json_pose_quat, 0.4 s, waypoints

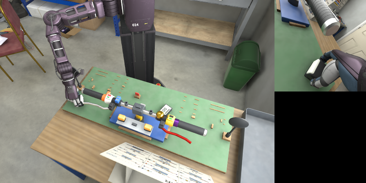R 455 -410 898, -14 -1 -99, 99 7 -15, 53, tips 12 6 105, 20 71 105, 5 72 105, -8 34 55, -18 33 50. Base. Camera 1063 -110 1725, -59 4 -80, 12 99 -5
{"arm": {"position": [0.455, -0.410, 0.898], "rotation": [0.048, -0.678, -0.731, 0.054], "gripper": 0.053, "thumb": [0.012, 0.006, 0.105], "index": [0.020, 0.071, 0.105], "middle": [0.005, 0.072, 0.105], "ring": [-0.008, 0.034, 0.055], "little": [-0.018, 0.033, 0.050]}, "base": [0.000, 0.000, 0.000]}

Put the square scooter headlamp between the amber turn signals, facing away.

{"arm": {"position": [0.453, -0.408, 0.914], "rotation": [0.050, -0.685, -0.725, 0.054], "gripper": 0.034, "thumb": [0.014, 0.040, 0.098], "index": [0.019, 0.056, 0.104], "middle": [0.005, 0.055, 0.102], "ring": [-0.008, 0.034, 0.052], "little": [-0.018, 0.033, 0.048]}}
